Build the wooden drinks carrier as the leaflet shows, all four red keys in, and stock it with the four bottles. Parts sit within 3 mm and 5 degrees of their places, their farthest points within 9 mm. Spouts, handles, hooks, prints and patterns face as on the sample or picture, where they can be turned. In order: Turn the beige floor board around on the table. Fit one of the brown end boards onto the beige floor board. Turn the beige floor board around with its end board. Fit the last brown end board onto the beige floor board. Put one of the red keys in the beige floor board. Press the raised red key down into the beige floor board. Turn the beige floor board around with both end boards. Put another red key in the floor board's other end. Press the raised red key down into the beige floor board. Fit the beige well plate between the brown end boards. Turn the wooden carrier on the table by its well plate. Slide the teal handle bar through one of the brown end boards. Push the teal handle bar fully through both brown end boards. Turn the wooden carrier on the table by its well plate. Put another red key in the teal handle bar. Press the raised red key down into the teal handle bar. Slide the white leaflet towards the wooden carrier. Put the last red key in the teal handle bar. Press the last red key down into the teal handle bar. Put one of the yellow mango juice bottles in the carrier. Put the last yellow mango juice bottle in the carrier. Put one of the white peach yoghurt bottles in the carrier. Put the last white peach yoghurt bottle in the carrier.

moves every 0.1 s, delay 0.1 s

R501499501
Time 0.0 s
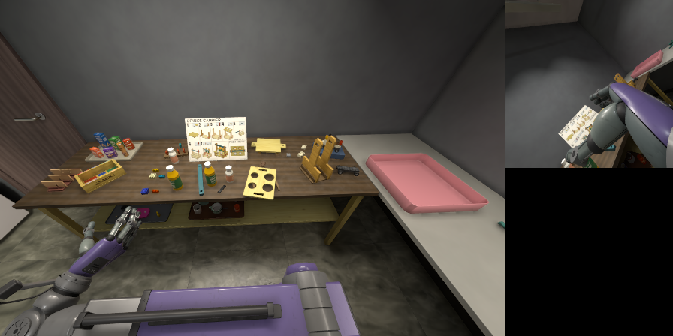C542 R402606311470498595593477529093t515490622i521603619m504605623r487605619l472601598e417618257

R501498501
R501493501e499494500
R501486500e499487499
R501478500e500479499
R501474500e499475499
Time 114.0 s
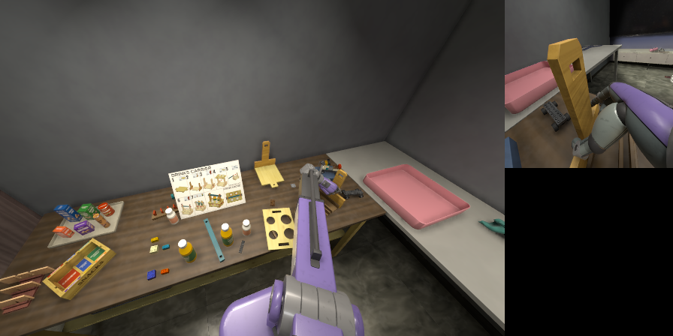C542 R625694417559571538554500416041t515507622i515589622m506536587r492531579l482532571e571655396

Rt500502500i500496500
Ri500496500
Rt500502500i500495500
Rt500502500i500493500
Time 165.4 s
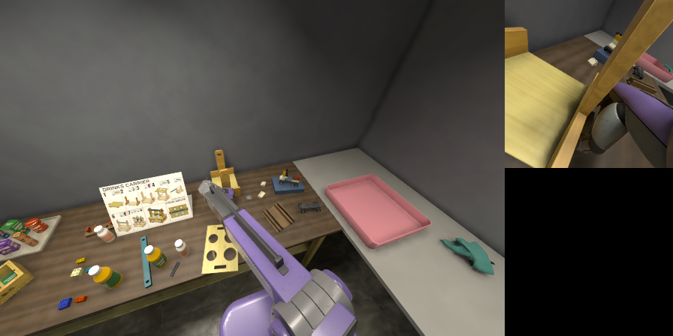C543 R461718417494598520596500529027t515514622i515576623m507536587r491531578l482532570e452662376

Rt500503500
Rt500499500i500499500
Rt500511498i501486499m500499498r500500498l501500499
Rt502524493i503473495m500498496r500499496l501499496
Rt503534488i504464490m500498496l502499496
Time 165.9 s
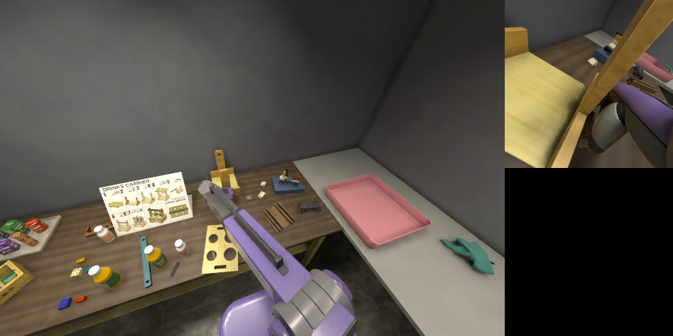C543 R461718417494598520596500529023t515518622i515575623m507536586r491531578l482532569e452662376

Rm500498496r500499496l502499496
Rt504534488i506464490m500498496r500499496l502500496
Ri506464489m500498496r500499496l501499496
Rm500499496r500499496l501499496
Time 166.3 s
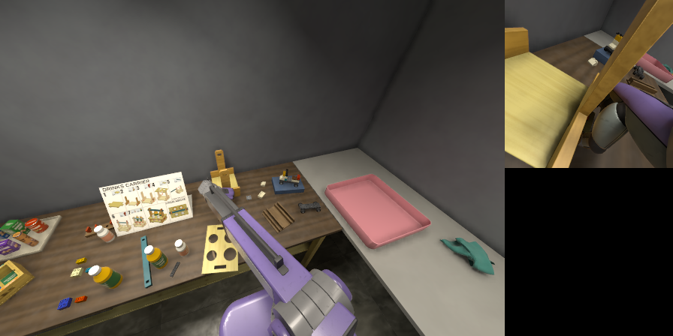C543 R461718417494598520596500529020t515519622i515574623m507533581r492530573l484531564e452662376

Rt503534488m500499496r500499496l500499496
Rm500499496r500499496
Rm500499496r500499496l500500498
R502498501500497500500m500499496r500500496l500501498
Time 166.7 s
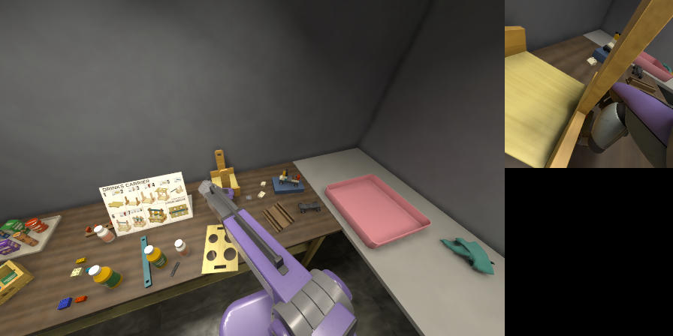C543 R461718417494598520596500528019t517519622i520574623m507532576r492528569l483530559e452662376

R506498501500492500500
R510498501500488500500m500500497r500500497
R513498501501485500500r500500497
R514498501501483500500
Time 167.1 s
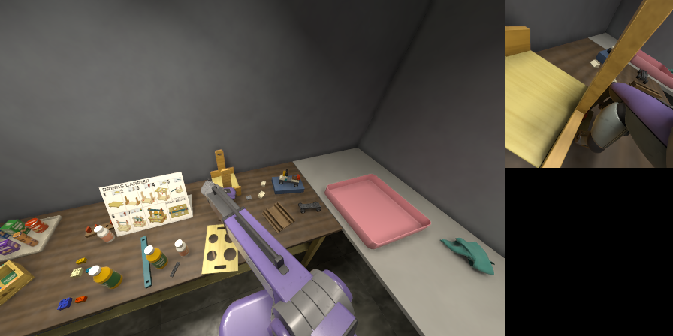C543 R463718417493598519593500537019t520519622i520574623m507531572r492528566l483531557e455662375

R515498500500482501500m500501498
R515498501500482501500
R516498501500483500500
R516498503501483500500
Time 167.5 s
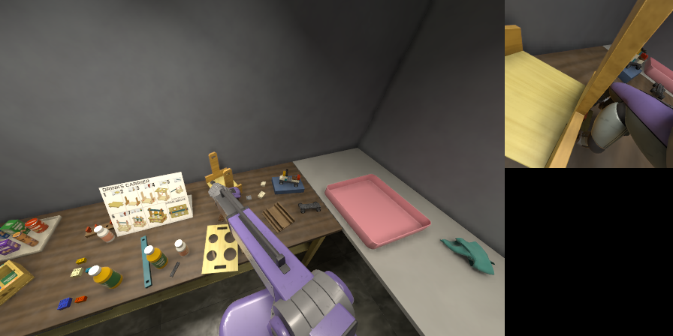C543 R469718418488598517582500557019t518519622i522574623m507532570r492528565l483531557e465662370

R516498504501483500500
R514498506501483500500t503534487r500501498
R513498507500484500500
R512499509500484500500
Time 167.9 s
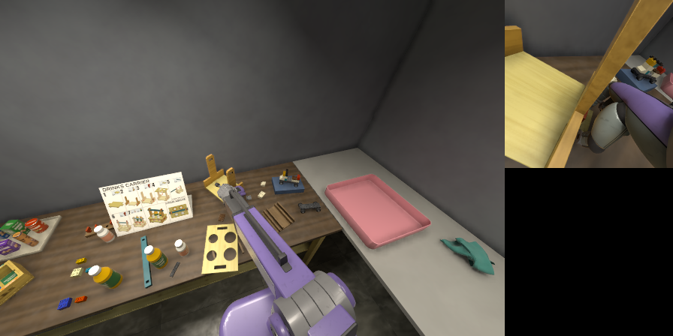C543 R474718420485598514567500574019t518519622i522574623m507532570r492529565l483531557e475661368

R512499510500484500500
R511498512501483501500
R510498513501483501500
R509498514500483500500
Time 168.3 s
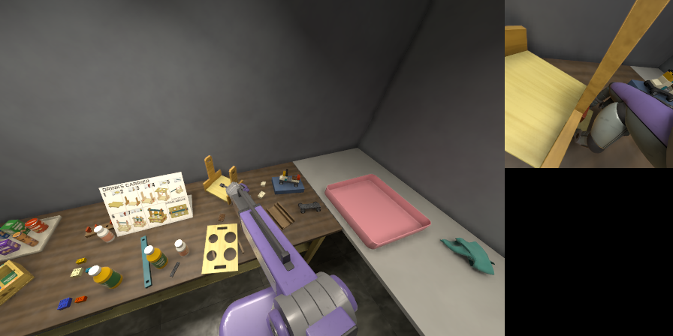C543 R478718424482598510550500587019t520519622i521574623m507532570r492529564l483531557e484661371

R507499514500484500500
R506499514500484500500
R506498513500483501500
R506498513500483501500
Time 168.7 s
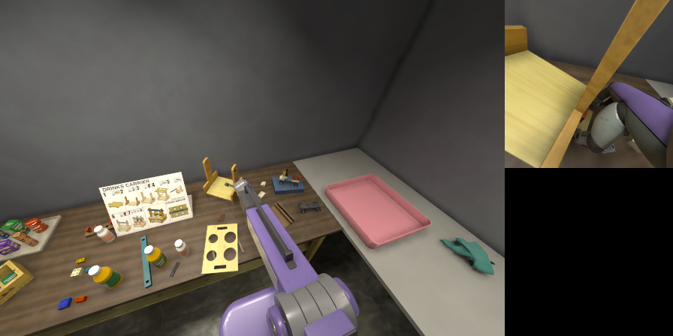C543 R480718430481598506530500595019t520519622i521574623m507532570r492529564l483531557e492661376

R506498512501483501500
R504498512501483500500
R503498512500483500500
R502498512500484500500
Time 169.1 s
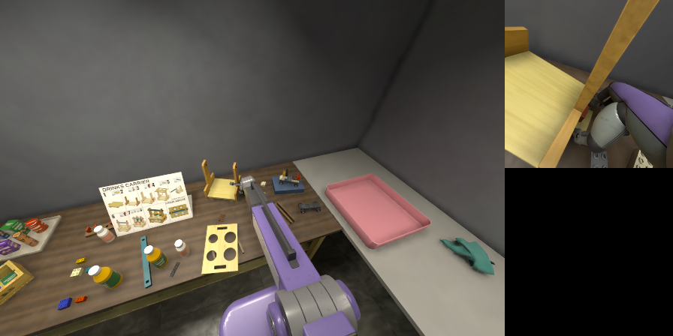C543 R482718434480598502508500600019t521519622i521574623m507532570r492529564l483531557e499662381

R502498512500484500500
R501498512500483500500
R500498513500483501500
R499498512500483501500t501534488i499463488
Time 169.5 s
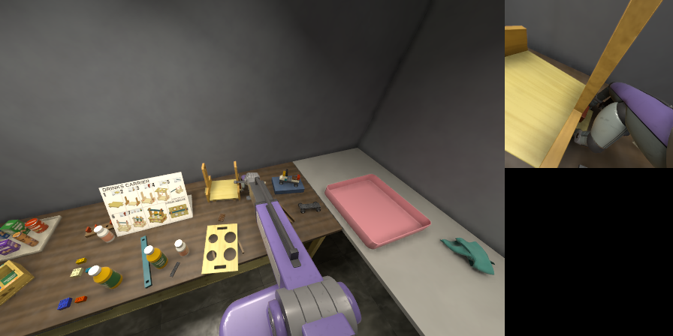C543 R482718439480598497487500599019t520519622i521574623m507532570r492529564l483531557e504662389

R498498512500483500500
R497499511500483500500
R496499512500483500500i503465489
R496499511500484500500
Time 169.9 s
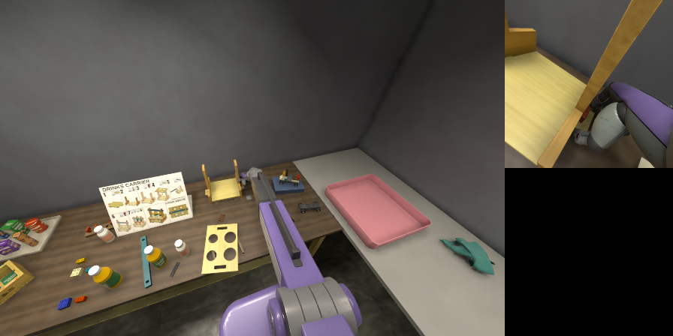C543 R481718444481598493465500594019t520519622i516574623m507532570r492529564l483531557e508662398

R495498511500484500500
R493498510500484501500
R492498510500483501500t497534488
R492498509500483500500
